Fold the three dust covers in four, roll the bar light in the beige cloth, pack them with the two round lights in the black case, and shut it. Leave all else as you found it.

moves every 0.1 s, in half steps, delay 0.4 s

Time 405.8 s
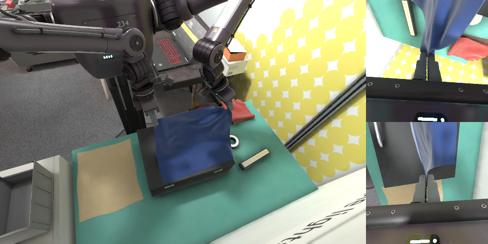C555 R482642348520595476535470411002e416546324 L559648375553584492465530589002e559549427

R490530526 L490528526504500501500e508524497
R491522519503500500500 L491522519e506518497
R492510509 L492510509
R494502503
hold
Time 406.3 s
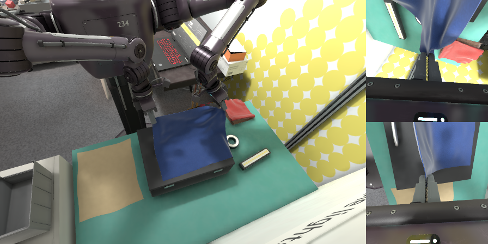C555 R479651356519596479535473410002e421550324 L556657383553585495465527590002e562556427

hold
L499498501
hold
R500498500
hold
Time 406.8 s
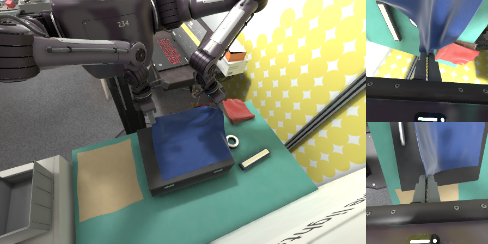C555 R478655359519596480535475410002e422552324 L555660385552585496465526590002e562558426

R499498499
hold
hold
hold
R500494492503500503500 L500494492504500501500
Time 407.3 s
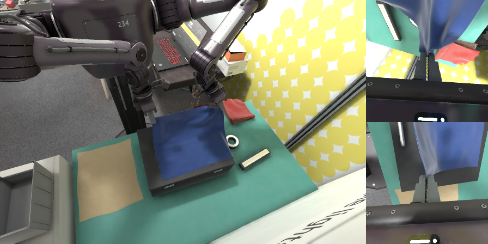C555 R478654358519596480535475410002e423552324 L555660385552585496465526590002e562558427

R504490481507500504500 L504490479509500503500
R506488467513500504500 L507486466514500505500
R507490457519500506500 L510484457517500508500
R510492454520500508500 L510486457519500506500
R510494457519500506500 L510492460519500506500
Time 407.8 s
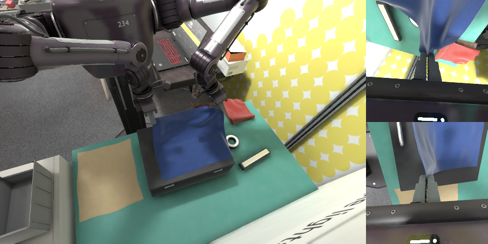C555 R479654357518597482535477409002e422552323 L556659384551586498465524591002e562557426

R511498459516500507500 L510498463517500508500
R511504459516500507500 L509502464516500507500
R510508457516500507500e498510496 L509506467516500507500
R511512456517500505500e507512498 L507510466514500508500
R511516456516500504500 L507512466514500508500
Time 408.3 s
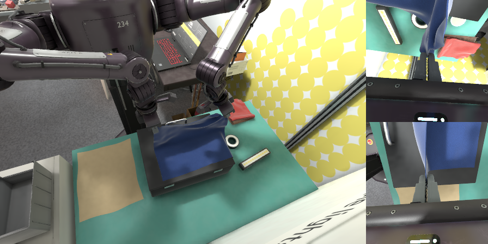C555 R482652345512599499536494407002e412555318 L559657372546588513464505593002e559554415

R509520459514500505500 L507514469516500507500
R509522462514500505500 L506516470513500507500
R510522463514500505500 L506518470511500505500
R509526464511500505500 L508522471510500504500
R506530464510500504500 L506524473509500505500e470524450
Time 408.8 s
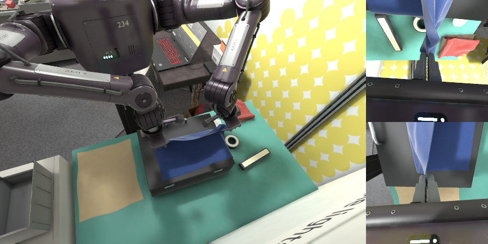C555 R486655333506599514536511407002e411558317 L562660362539588526464488592002e555556402

R507534466510500504500 L505526474509500505500
R507536469510500504500 L503528473507500504500
R505538472510500504500 L503532476507500504500
R503540473509500503500 L504532479507500504500
R503542476509500503500 L501532482507500504500
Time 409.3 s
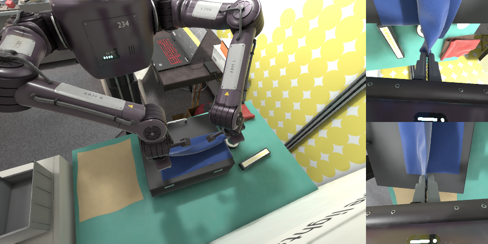C555 R489663322501596527535525410002e418565318 L565666353534587536465476590002e548562389

R502540480509500503500 L499530483504500504500
R501534484506500503500 L500526489503500503500
R500524492 L500518494503500503500
R497512497500500500500 L499508499
hold
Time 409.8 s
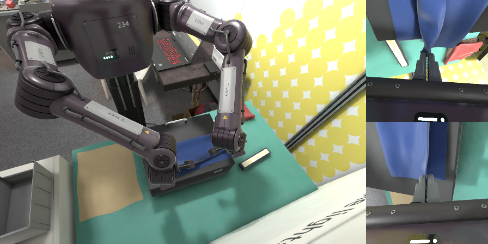C555 R491676313497593537534536413002e432577323 L566677346529586543466468588002e539575377

hold
hold
hold
hold
R494498503
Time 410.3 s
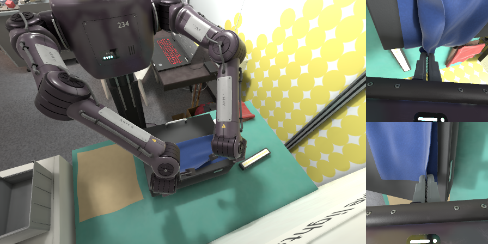C555 R492680311496593538534537413002e435580325 L567680345528585544466466588002e537578375

R493498504
L497496503
hold
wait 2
L497498503501500499522
hold
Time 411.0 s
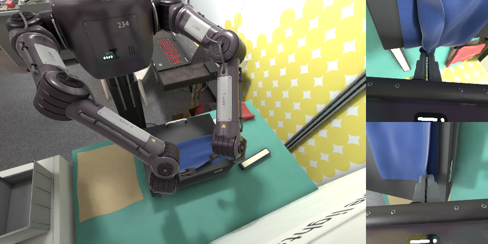C555 R492680312496593538534537413002e434580325 L567679345528585544466466588002e537578375

L496498502500500500500
hold
hold
hold
hold
hold
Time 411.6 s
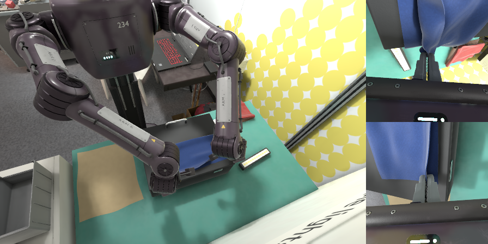C555 R492680311496593538534537413002e434580325 L567680345528585544466466588005e536578375

hold
R494498503503500500500
R496500502503502500510 L499498501499500499503
R496500502500502500507 L498498496494498497500
R496498502499500499524 L500496492491498497504
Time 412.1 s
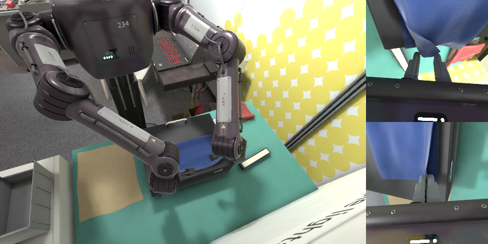C555 R492680312496593538534537413002e434580325 L567680345528585544466466588024e536578375

R497496497497500497500 L505494483487500496500
R498494493494500497518 L509494473484500496500
R500492489491500495500 L509494470483500498500
R502488483488502492500 L508492471482498499500
R502482477484502491500 L508488477482498499500
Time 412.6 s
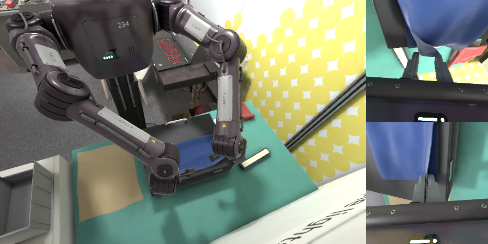C555 R492680311496592538534537413010e434581325 L567680343529586541465469589028e538577376

R501478479485502489500 L505484483483500501500
R500476486490502490500 L503482491487500505500
R494476495494500489500 L501482499490498507503
R493476499497500489500 L502482504492498509500
R491474497497502489500 L502478504492500509500
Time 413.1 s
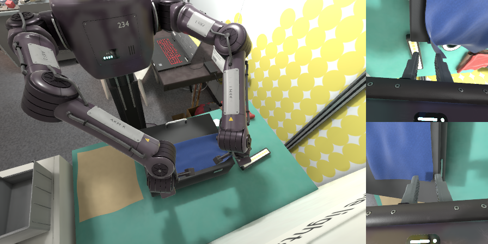C555 R493677307502596529535527410028e430577321 L570678335530591527464485592028e542574379

R490474499495502490500 L502478504493500507500
R489472498495502490500e470482491 L503476506493500507500
R489472498498502490500 L503474508492500509500
R487472499498500490500 L505474510493498510503
R486470498497500489500 L505472510493498510500
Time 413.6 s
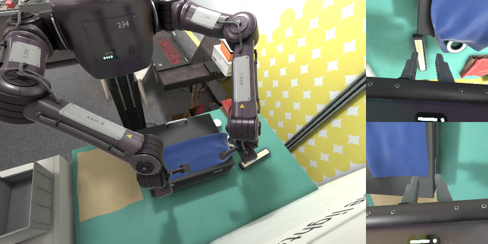C555 R493671304512597523536517408028e419573316 L572673334524595518464492593031e548570386

R486470498497502489500 L503472511493500507500
R486474498497502492500 L503474511495500506500
R489482500498500496500 L502480510496500504500
R494490500500500497500
R497496500
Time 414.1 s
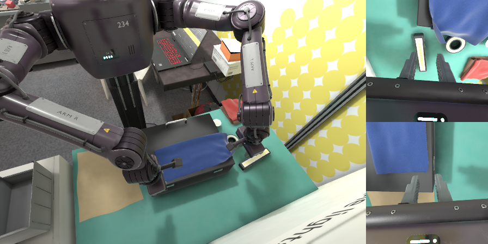C555 R490663303522596519536510407028e407568313 L574667336515598511463495593034e553565395

hold
hold
R490494502500500497500 L496494507500494503500
R484488502501500496500 L498490511502486504503
R479480499503500491500 L499488516502480507500
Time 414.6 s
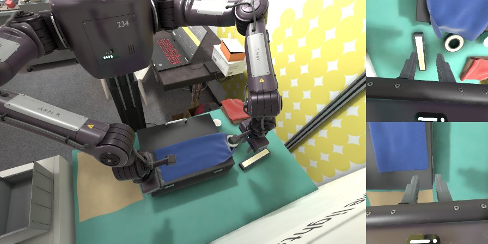C555 R489659303526595518536507407028e402566312 L575663337512599508464497593034e555564399

R476476497502500489500 L499486518503476508500
R473474497502500489500 L498486520503474508500
R472474498502500489500 L496486519503474508500
R473476499502500489500 L499486518502472510500
R474476498502500489500 L499486518502472510500
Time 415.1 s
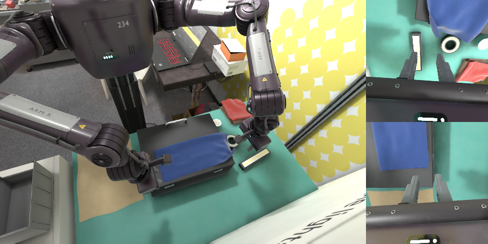C555 R486657302530594519536507407028e396566312 L575662339508599510455495589036e556564400

R474474498502500489500e465496505 L499486518503474508500
R473474497503500491500 L499484518503474508503
R473474497503500491500 L498484520503472508500
R474474498502500489500 L499486518502474510504e500498503
R474474498502500489500 L498486517502474510500e499496499
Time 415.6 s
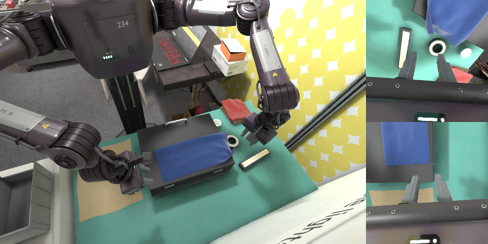C555 R479650301540589520536505407028e382566312 L575658344496599513434488575037e557565403

R472474498502500489500 L499484518503474508500e499496499
R473474497502500489500 L499484518503474508500e499496499
R474474498502500489500 L498484517503472508500e500498503
R474474498502500489500 L498484517503472508500e502500504
R473474497502500489500 L499486518502474510503e502498504
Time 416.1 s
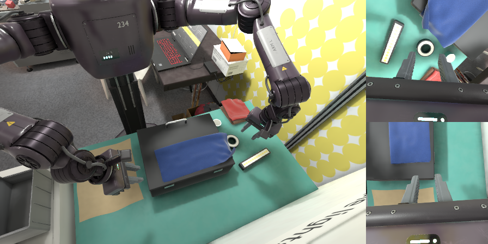C555 R473643300548585522537504407028e370565315 L575655348484598512419480555041e559564406

R473474497502500489500 L499486518502474510500e502498507
R473474499504502490500 L501484517503474508500e500498506
R473474499504502490500 L501484517503474508500e502498507
R473476497501500490500 L499486516503474508500e502498507
R480480498501498490500 L498490514502478507500e502498504
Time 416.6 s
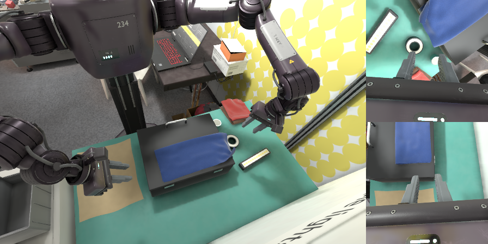C555 R466636298558578524537501407028e358566319 L576651352473596509410471532041e560563410

R486484500501500493500 L499492510500486506500e500498503
R492490500 L497494506500494503500e498498496
hold
L499498501500500500500
hold
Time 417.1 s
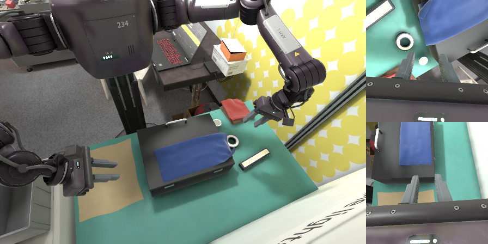C555 R459630298565572526537500407028e349568324 L576647356463593504407463509044e561562415

hold
hold
hold
hold
R500500503
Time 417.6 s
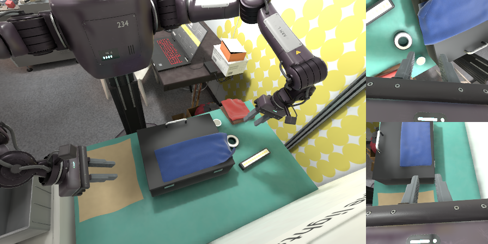C555 R458629297566571525536500407028e348568324 L576646357462592503408462506044e561561415

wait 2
R499498501
hold
R499502501 L497502503
R499514501e507514496 L497514503e497516492
R499530501e507530496 L497530503e497534492
R499542501e507540496 L496542502e498544490
R497548500e507542496 L497548500e498546490
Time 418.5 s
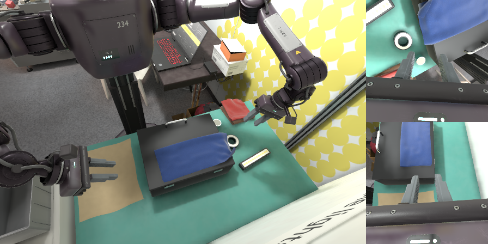C555 R459629297566571525536500407028e348568324 L576646357462593503408462506044e561561415

R496546502e507542496 L499546501e498544490
R497538503e506538497 L497538503e498540490
R497532503e506536497 L497532503e497538492
R497536503e507540496 L497536503e497540492
R499536501e507538496 L497536503e498540490
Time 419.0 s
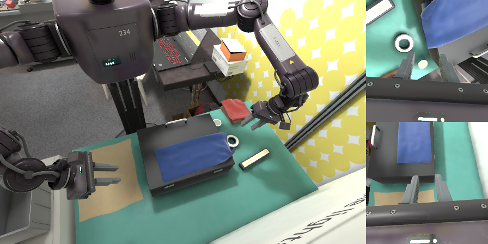C555 R459638297566571525536500407028e349576324 L576656357462592503408462506044e561570415

R499534501e507536496 L497534503e498538490
R499524501e506530497 L499524501e497532492
R497510503e506520497 Le495520490
hold
hold
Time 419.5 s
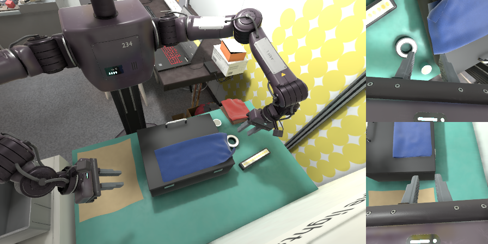C555 R458649297566571525536500407028e349587324 L576667357462592503408462506044e562581415

hold
R499502501
L497500503500498500500
L499502504499494504500
L500502508497490509503
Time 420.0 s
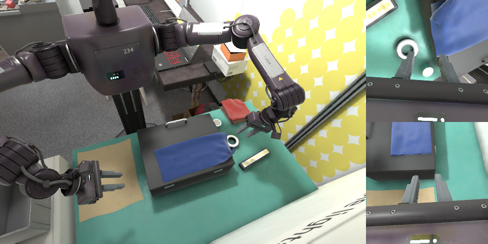C555 R458652297566571525536500407028e348592324 L576670357462593502408462506044e561585415

L502506513498484511500
L500508514495480514500
L499508513495478517500
L500508511495476517500
L499508510495476517500
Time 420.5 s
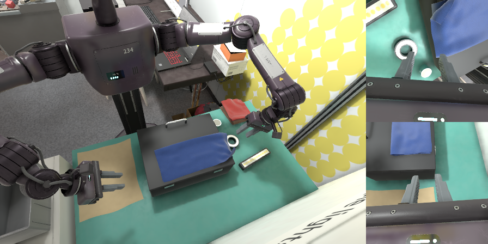C555 R458653297566571525536500407028e349592324 L576671357459591500409459502044e562586417

L496508510495478517500
L497510509495478517500
L497510506495478517500
L496510504495478517500
L496510502495476517503
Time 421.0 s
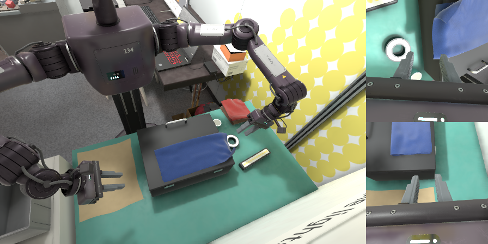C555 R459652297566571525536500407028e349592324 L577673360447583486418445486047e565592424

L496510502496476516500
L496510502495478517500
L497510500494480519500
L496510499491484519500
L494510497488490522500
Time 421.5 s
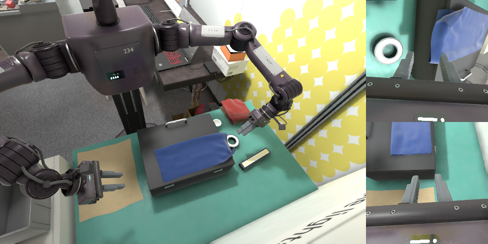C555 R459653297566571525536500407028e349592324 L577677361438573470433431472047e566599432

L493510496485496522503
L489510495484500523500
L487510496484500523500e499528480
L489512495484498523500e498534484
L487512496484498523500
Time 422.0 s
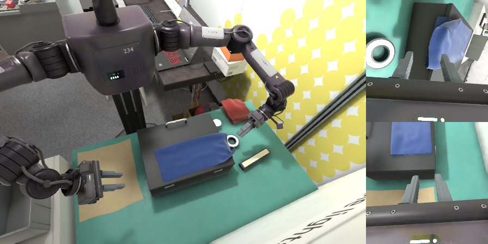C555 R459652298566571525536500407028e349592324 L576680361432558455452418468050e566605438

L486512495484498523500
L486512492484498523503
L488508492488500519500
L491506495491500513500
L493502499
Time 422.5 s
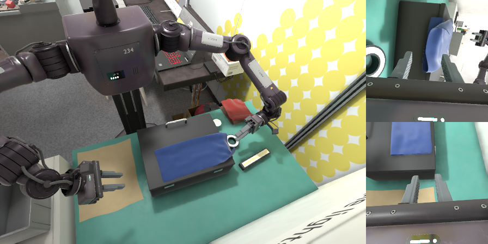C555 R459652297566571525536500407028e349592324 L574683359422534447472406481053e566614433

hold
hold
hold
hold
hold
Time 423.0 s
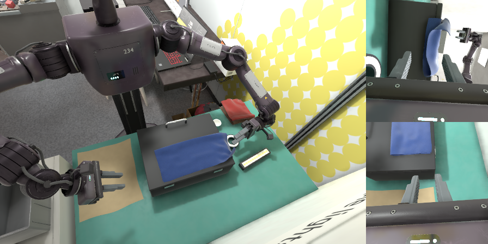C555 R459653297566571525536500407028e349592324 L572686357418516444487401491056e564622429

hold
L489498498
L478498491
L470498488
L468496487
L468496487499500501500
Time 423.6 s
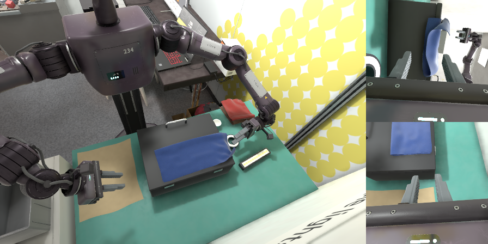C555 R459653297566571525536500407028e349592324 L571686357419516444487401491056e564622429

L473498488499500501497
L477498492
L481496494500500500497
L486494495
L490494499
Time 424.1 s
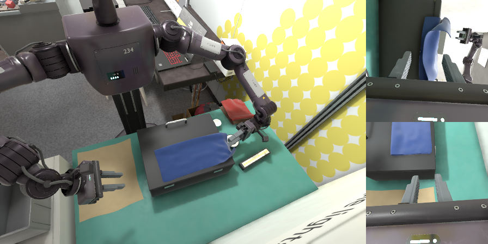C555 R458653297566571525536500407028e349592324 L564686353418515444488401492056e564623431

L493492502500500500478
L497488503500500500461
L502484504
L502484504
L500490503500500500497
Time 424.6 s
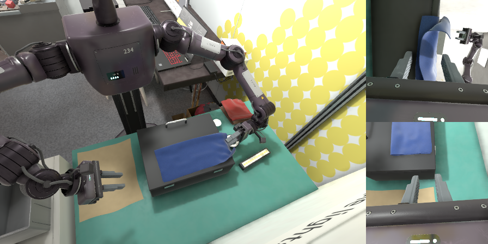C555 R459653297566571525536500407028e349592324 L561685352418515444488401492047e564624433

hold
hold
hold
hold
hold
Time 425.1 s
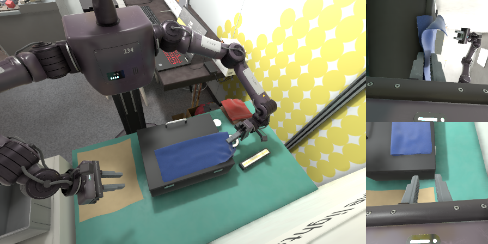C555 R459653297566571525536500407028e349592324 L561682352418515444488401491011e564623434

L496498499500500500503
hold
hold
hold
hold
hold
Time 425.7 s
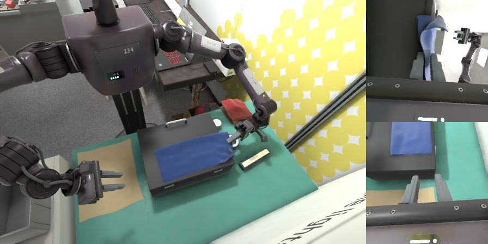C555 R459653297566571525536500407028e349592324 L561682352418515444488401491011e564623434

hold
L496496502500500500486
hold
hold
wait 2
L499498501
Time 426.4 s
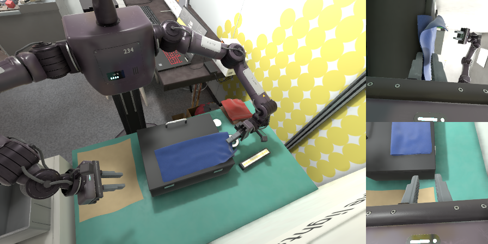C555 R459653297566571525536500407028e349592324 L561682352418515444488401491014e564623434

hold
hold
hold
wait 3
L494498500
hold
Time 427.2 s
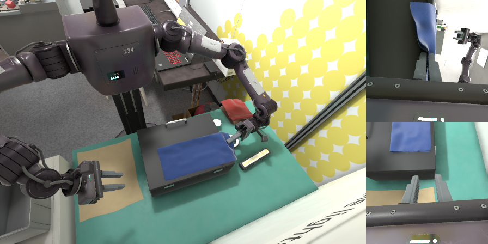C555 R459653297566571525536500407028e349592324 L562682352418515444488401491003e564623434

L494492500500500494500
L492482500502500489500
L490472502506502481500
L492462503508502474500
L494456503508502471500
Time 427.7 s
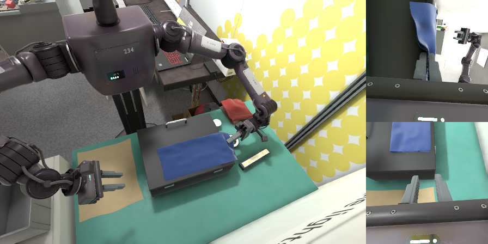C555 R459653297566571525536500407028e349592324 L562682352418515444488401491003e564623434

L496456504509502470500
L496454502509502470500
L494454500510502471500
L494454500510502471500
L496454502510502471500
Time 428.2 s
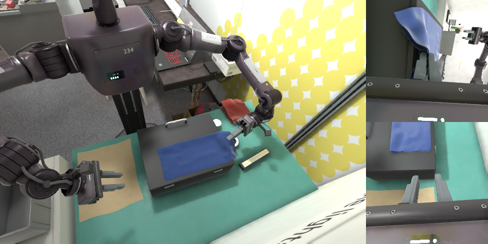C555 R458653297566571525536500407028e349592324 L560675352422533447469406486003e565617444

L497454503510500471500
L499454501510500471500
L499454501510500471500
L499454501513500471500
L497458503510502474500e505484480
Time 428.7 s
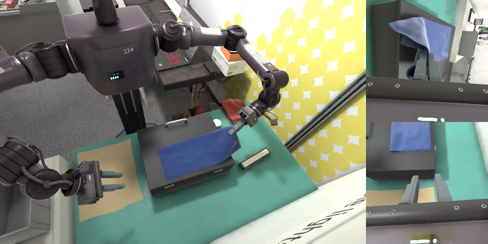C555 R459653297566571525536500407028e349592324 L560662352435559452444420479003e565610450

L499464501509502478500e504474481
Re504500498 L499468501506500481500e502464486
L499468501506500481500e500458489
L500466503506500481500e498454487
L503466503508500480500e497450489
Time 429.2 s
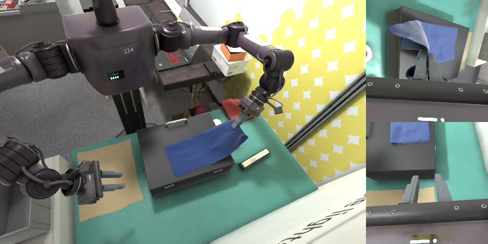C555 R458653297566571525536500407028e349592324 L560650352453578459425440471003e565605449

L504462504509500478500e493438488
L507456504509500476500e488430486
L510452507510500471500e482422484
L514450508512500470500e475418482
L519448509510500471500e470418483
